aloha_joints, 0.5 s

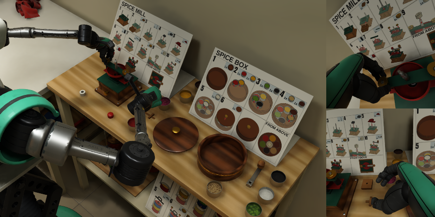R joints 56 55 -81 100 30 -27 102, 545 -118 125, 17 66 -73, 97 -25 1, 34, tips 15 22 124, 24 71 126, 7 71 125, -10 40 66, -21 39 59. L joints 66 33 -77 85 35 -75 72, 590 139 142, 0 1 -100, -96 -29 -1, 17, tips 20 -29 124, 22 -61 126, 6 -61 125, -10 -43 56, -22 -41 51. Torso joints 414. Base. Camera -247 -918 1231, 52 46 -72, 66 -75 0
[1.159, 0.568, -1.339, 1.477, 0.604, -1.308, 1.261, 0.17, 0.020, -0.029, 0.124, 0.022, -0.061, 0.126, 0.006, -0.061, 0.125, -0.010, -0.043, 0.056, -0.022, -0.041, 0.051, 0.974, 0.953, -1.408, 1.746, 0.530, -0.464, 1.776, 0.35, 0.015, 0.022, 0.124, 0.024, 0.071, 0.126, 0.007, 0.071, 0.125, -0.010, 0.040, 0.066, -0.021, 0.039, 0.059, 0.414, 0.000, 0.000, 0.000]

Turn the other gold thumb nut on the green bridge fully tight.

[1.158, 0.590, -1.336, 1.486, 0.631, -1.249, 1.171, 0.01, 0.016, -0.067, 0.106, 0.021, -0.040, 0.117, 0.005, -0.045, 0.117, -0.011, -0.043, 0.056, -0.021, -0.041, 0.051, 0.975, 0.953, -1.409, 1.743, 0.533, -0.461, 1.774, 0.35, 0.015, 0.022, 0.124, 0.024, 0.071, 0.126, 0.007, 0.071, 0.125, -0.010, 0.040, 0.066, -0.021, 0.039, 0.059, 0.414, 0.000, 0.000, 0.000]
